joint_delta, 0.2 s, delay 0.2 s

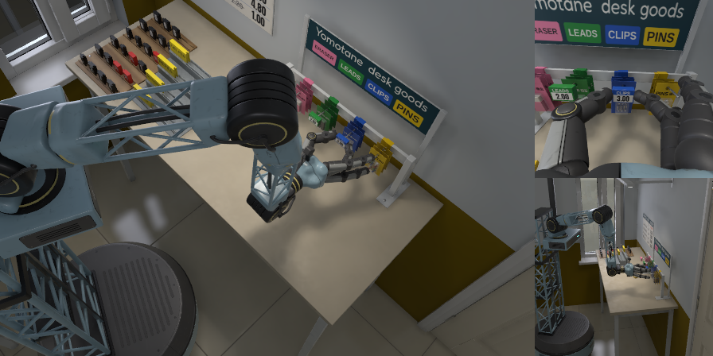R joints 23 68 8 114 -40 -84 84, 810 -37 1025, 93 36 -4, 36 -93 0, 33, tips 0 -30 176, 30 97 176, 0 26 178, -30 100 174. Torso joints 705. Base. Camera 303 -620 2087, 23 45 -86, 92 -39 4

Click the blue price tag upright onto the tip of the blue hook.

R502498500505499497498485t500508498i500498500m500487496r500494502 B500500500
